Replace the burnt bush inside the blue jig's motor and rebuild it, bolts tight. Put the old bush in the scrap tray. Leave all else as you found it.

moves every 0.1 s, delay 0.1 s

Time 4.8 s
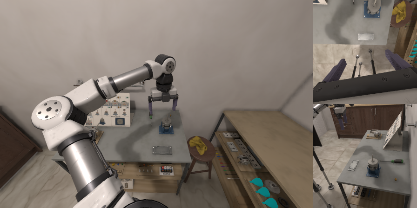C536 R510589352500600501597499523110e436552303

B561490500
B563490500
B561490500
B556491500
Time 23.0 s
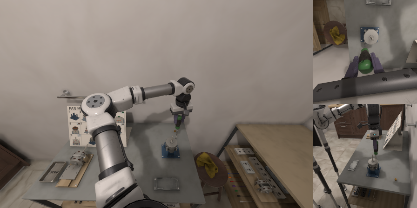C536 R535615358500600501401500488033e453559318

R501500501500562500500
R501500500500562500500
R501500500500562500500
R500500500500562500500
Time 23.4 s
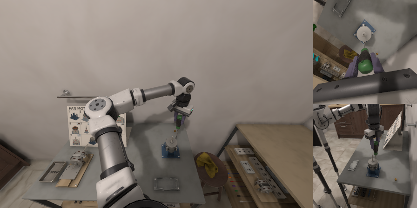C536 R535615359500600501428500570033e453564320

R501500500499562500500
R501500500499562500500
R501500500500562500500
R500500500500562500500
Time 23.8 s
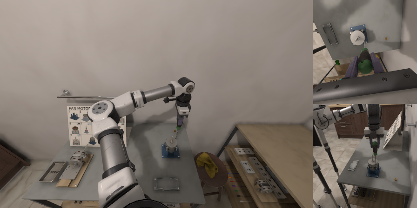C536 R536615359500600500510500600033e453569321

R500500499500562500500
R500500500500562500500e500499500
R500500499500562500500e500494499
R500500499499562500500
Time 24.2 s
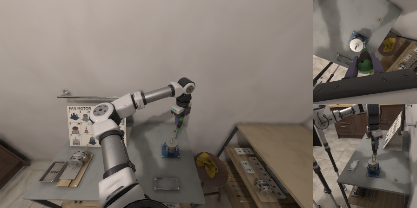C536 R536615358500600501584500554033e454571322

R500500499499562500500
R500500500500562500500e500500500
R500500499500562500500e499492498
R500501499500562500500
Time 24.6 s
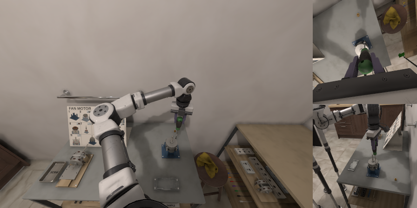C536 R536615358500600501595500468033e454572322

R500503500500558500500
R500505500500537500500
R499505500500514500500
hold
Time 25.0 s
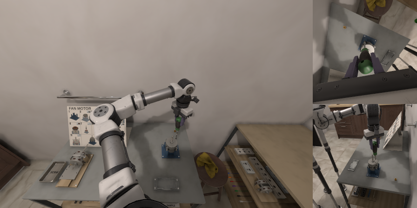C536 R536616358500600501555501416033e453573322

hold
R500503500
hold
hold
R500500500
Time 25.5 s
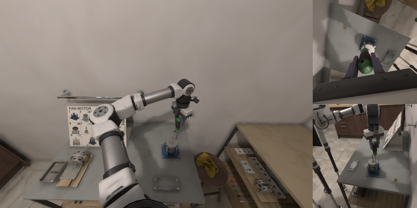C536 R536616358500600501555501416033e453573322

R500497500
R499496500
R499498499
R499503499
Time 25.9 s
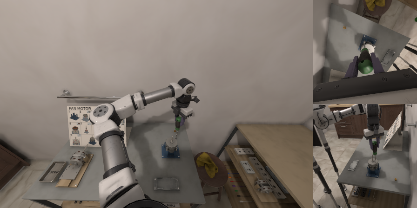C536 R536615358500600501555501416033e453572322

R500506499
R500504500
hold
hold
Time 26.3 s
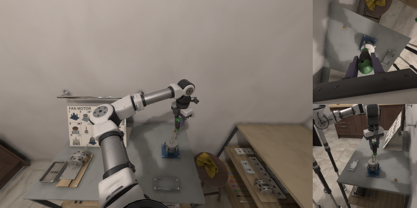C536 R535617358500600501555501416033e453573322

R500501501499476499500
R500501501500451499500
R500500501500439500500
R500500501500438500500
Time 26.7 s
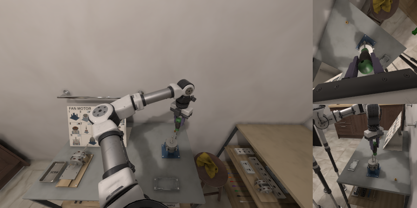C536 R535617358500600501580500439033e453572321

R500501501500438500500
R500501501500438500500
R500501501500438500500
R500501501500438500500
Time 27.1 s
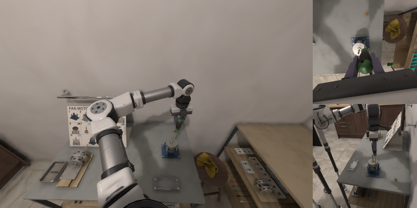C536 R535617358500600501597499524033e453567320

R500501500500438500500
R500501500500438500500
R500501501500438500500
R500501501500438500500
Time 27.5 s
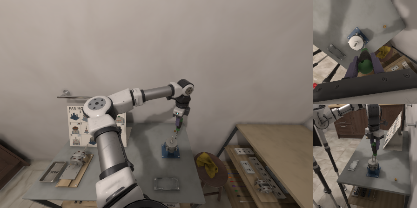C536 R535617359500600501541499591033e453562319

R500501501500438500500
R499501500500438500500e502489497
R499501500500438500500e500500500
R499501500500438500500
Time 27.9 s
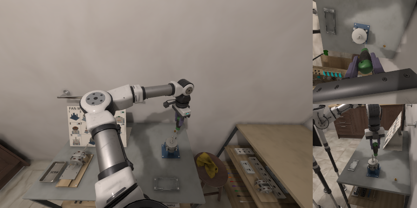C536 R535617359500600500454500589033e454556317

R499501500500438500500e498503500
R500501499500438500500e500503501
R500501499500438500500e501499500
R500501499500438500500e499504501
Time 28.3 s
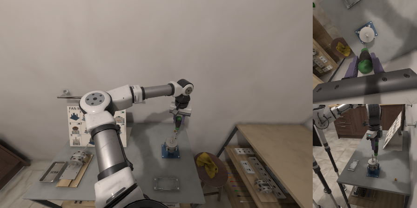C536 R535617359500600501402500520033e453556317

R500501499500438500500
R500500500500443500500
R500497500500463500500e501494498
R500493500500490500500e498508502
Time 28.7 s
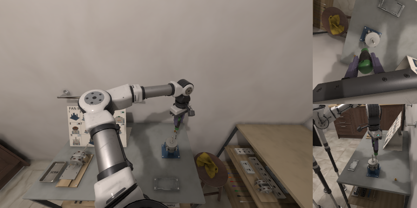C536 R535617358500600501422501437033e454554317

R500493501500523500500e497519506
R500497501500548500500e497521506
R501500501500559500500
R501500500500561500500e500507502
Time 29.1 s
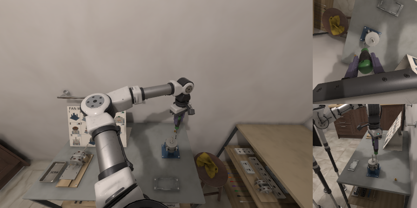C536 R535615359500600501410501456033e453560318

R501499500500562500500
R501499500500562500500
R501500500500562500500
R500500500500562500500
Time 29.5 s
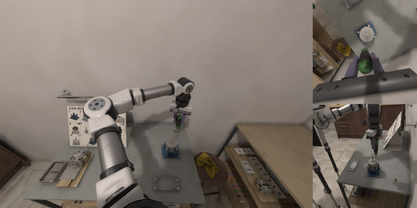C536 R535615359500600501409500542033e453564320

R501500500499562500500
R501500500500562500500
R501500500500562500500
R500500499500562500500
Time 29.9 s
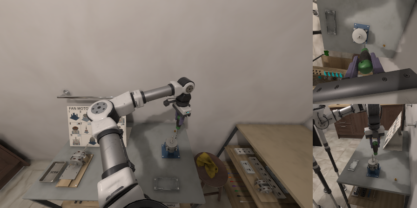C536 R535615359500600501477499597033e453569321

R500500499499562500500
R500500499499562500500e501497500
R500500500500561500500
R500499499500561500500
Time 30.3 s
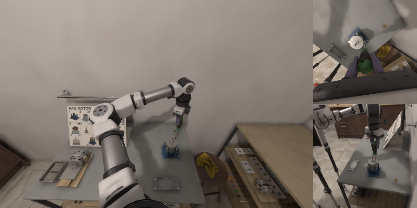C536 R535615358500600500562500579033e453571321

R500500499500562500500
R500500500500562500500e499497499
R500500499500562500500e498490497
R499500499500562500500
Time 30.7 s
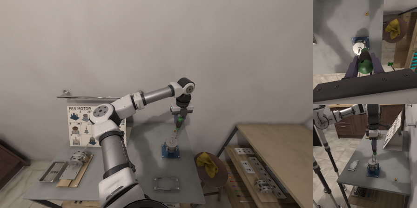C536 R535615358500600501600500502033e453572321

R499502500500562500500
R499504501499558500500
R500504500500537500500
R500504499500514500500
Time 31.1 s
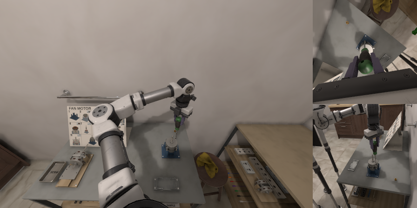C536 R535616358500600500565500424033e453573321

hold
hold
R500501500500500500500
hold
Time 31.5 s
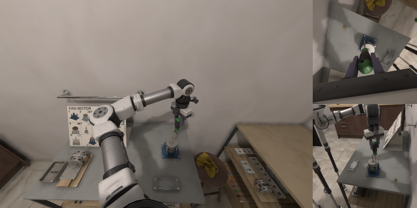C536 R535617358500600501555500417033e453574322

R500500500500496500500
R500501501500475500500
R501501501500453500500
R501501501500441500500
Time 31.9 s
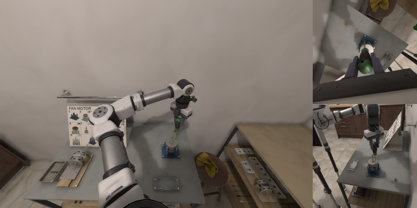C536 R535617358500600500573500431033e453573322

R501501501500438500500
R500501501500438500500
R500501501500438500500
R500501501501438500500
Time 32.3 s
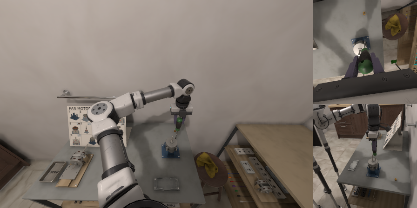C536 R535617358500600500599500513033e453569321

R500501500501438500500
R500501501500438500500
R500501501500438500500
R500501501500438500500
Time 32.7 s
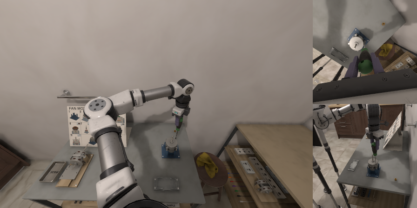C536 R535617359501600500551500586033e453564320

R500501500500438501500
R499501500500438500500
R499501500500438500500
R499501500500438500500e501490497
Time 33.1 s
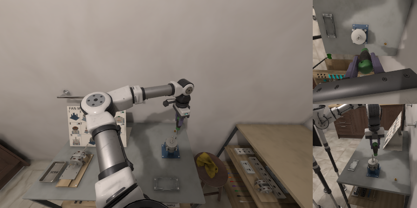C536 R535617359501600501465500594033e453558318

R500501500500438501500e500502501
R499501500500438501500
R499501500500438500500e499502500
R499501500500438500500e499504501
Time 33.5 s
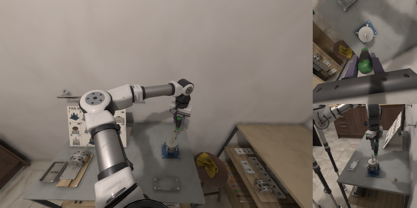C536 R535617359500600501405500531033e454556317

R500501500500438500500
R500501500500438500500e500500500
R500500499500442500500e500503501
R500497500500463500500
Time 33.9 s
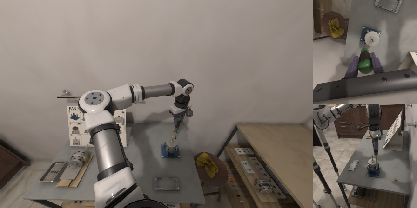C536 R535617359500600501417501445033e453555317

R500493500500490500500
R500493500500523500500
R501496500500548500500
R500500501500559500500
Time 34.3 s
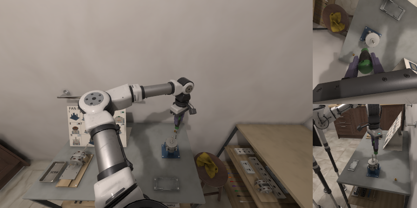C536 R535615358500600501416501446033e453556317

R500500501500561500500
R500500500500562500500e500509503
R501500500500562500500
R501500500500562500500
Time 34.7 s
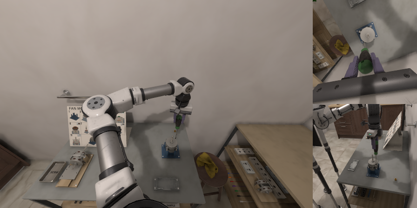C536 R535615359500600501405500532033e453561319

R501500500500562499500
R501500500500562500500
R501499500500562500500
R501499500500562500500
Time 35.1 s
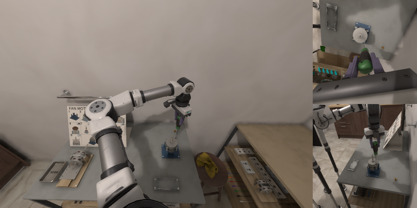C536 R535615359500600501466499594033e453566320

R501500500499562500500
R501500499500562500500
R500500499500562500500
R500500499500562500500e499502500
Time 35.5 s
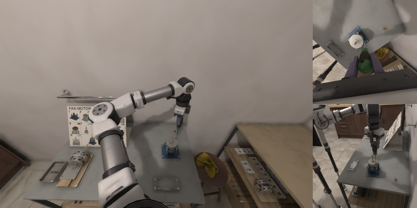C536 R535615358501600501552499585033e453570321

R500500499500562500500e500494499
R500500499500562500500
R499500500500562500500
R499500500500562500500e500506501
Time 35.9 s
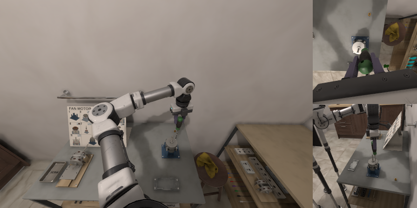C536 R535615358501600501599499512033e453571321

R499500499500562500500e499493498
R500501499500562500500
R499503500500558500500
R500505500500537500500
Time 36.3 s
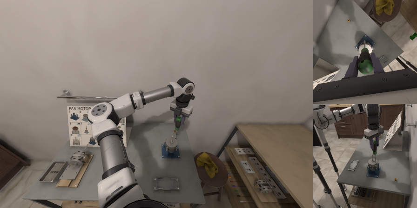C536 R535615358501600501572500430033e453571321

R500505500500514500500
hold
R500501500
hold
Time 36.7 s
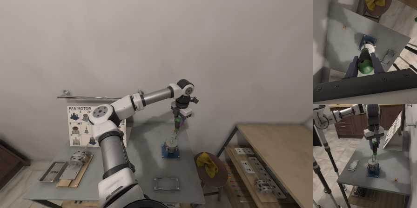C536 R535617358500600501555500416033e453573321

hold
R501501500500475500500
R501501501500450500500
R501501501500439500500
R501501501500439500500
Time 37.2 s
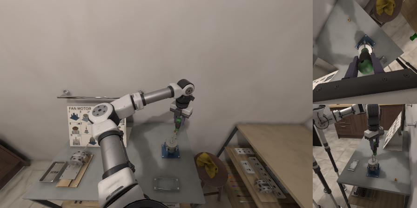C536 R535617358500600500586500449033e453572321

R500501501500438500500
R500501501501438500500
R500501501501438500500
R500501501500438500500
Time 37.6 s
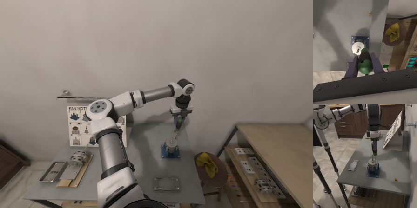C536 R535617358500600500594500535033e453567320

R500501501500438500500
R500501501500438500500
R500501501500438500500
R499501501500438500500
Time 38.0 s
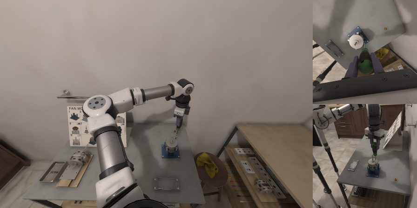C536 R535617359501600500531500595033e453561319

R499501500500438501500
R499501500500438501500e501493498
R499501500500438501500e500499500
R499501500500438500500
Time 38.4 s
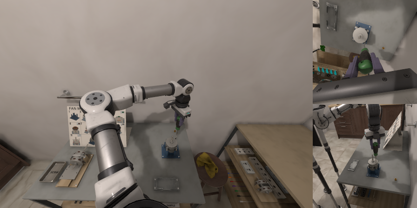C536 R535617359501600500445500583033e453556317

R499501500500438500500e499502500
R500501499500438501500
R500501500500438501500e500503501
R499501499500438500500e499504501
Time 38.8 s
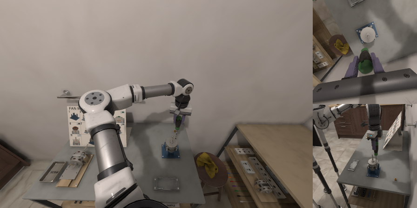C536 R535616359500600501400500509033e453556317

R499501499500438500500
R500501500500442500500e500502501
R501497500500463500500e500508503
R500493500500490500500
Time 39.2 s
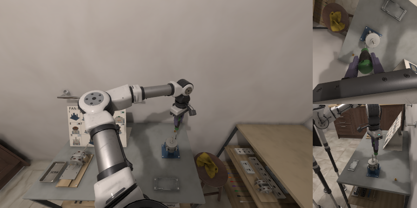C536 R535617358500600501427501431033e453556317

R500493501500523500500
R500497501500548500500
R501500501500560500500
R500500501500561500500e500510503
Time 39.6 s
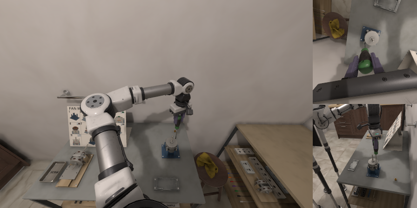C536 R535615359500600501406501466033e453559318

R500499500500561500500
R501499500500562500500
R501500500500562500500
R501500500500562500500
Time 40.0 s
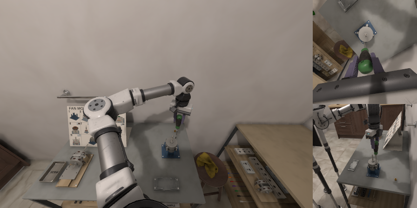C536 R535614359500600501415500552033e453564319

R501500500500562500500
R501500500500562500500
R501500500500562500500
R501500499499562500500
